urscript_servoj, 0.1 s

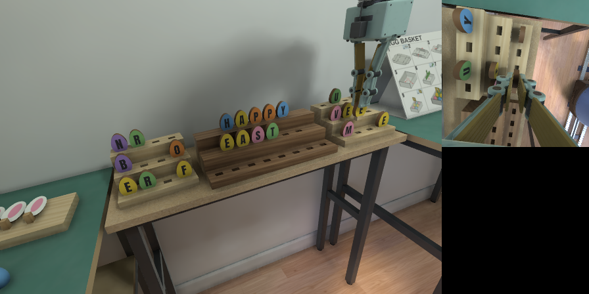R joints 23 49 84 0 46 68, 859 -348 933, 1 0 -100, -100 1 -1, 10. Torso joints 143. Base. Camera 370 235 1144, 86 -24 -44, -32 -94 -11
servoj([0.3974, 0.8622, 1.4606, -0.0005, 0.8112, 1.1805])
rq_move(240)
set_torso([0.143])
set_base([0.000, 0.000, 0.0000])

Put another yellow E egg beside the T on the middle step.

servoj([0.3563, 0.8301, 1.4619, -0.0037, 0.8514, 1.2238])
rq_move(255)
set_base([0.000, 0.000, 0.0001])
